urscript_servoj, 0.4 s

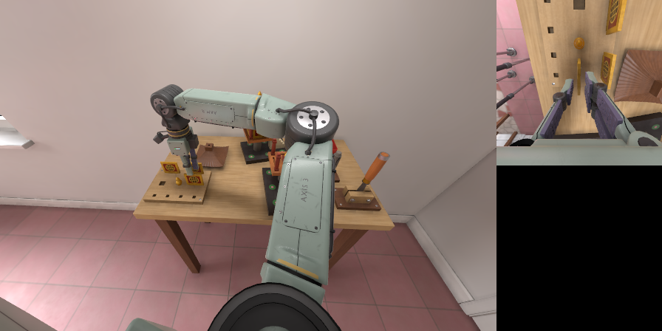R joints 4 109 -89 95 -71 89 -15, 595 372 108, 0 0 -100, 96 28 0, 20. Torso joints 612. Base. Camera 234 27 547, 69 24 -68, 33 -94 0
servoj([0.0711, 1.9059, -1.5603, 1.6594, -1.2369, 1.5508, -0.2672])
rq_move(213)
set_torso([0.612])
set_base([0.000, 0.000, 0.0000])

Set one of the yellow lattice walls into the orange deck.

servoj([0.0749, 1.8813, -1.5862, 1.6835, -1.2650, 1.5197, -0.2558])
